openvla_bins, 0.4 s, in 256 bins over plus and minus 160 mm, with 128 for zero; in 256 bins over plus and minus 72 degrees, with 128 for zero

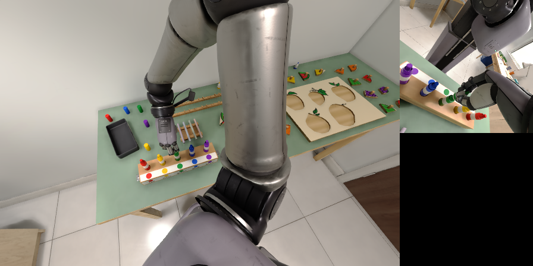R -81 45 492, 2 55 84, 10 83 -55, 5, tips 13 29 104, 20 46 105, 5 48 105, -8 36 47. Base. Head -48 58. Camera 579, 0 -52 -85

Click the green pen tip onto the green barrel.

128 132 134 128 128 128 0 128 128 128 128 128 128 128 128 128 128 128 128 128 128 128 128 128
